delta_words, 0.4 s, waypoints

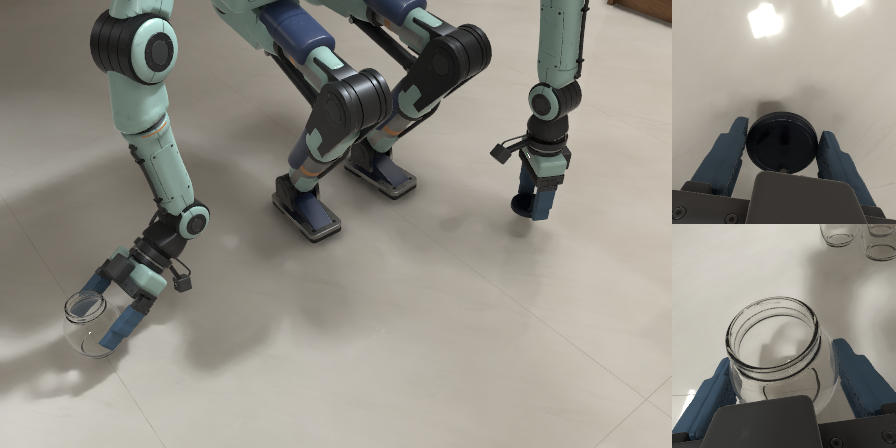R -418 826 699, -63 47 -62, -70 0 71, 87. L 335 830 973, 0 100 1, 13 1 -99, 65. Camera 898, -3 67 74, 100 4 0

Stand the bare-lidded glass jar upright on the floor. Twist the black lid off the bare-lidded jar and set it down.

R left 4 down 22 cw 3 close 10 L left 2 down 52 away 21 tipaway 0 close 10
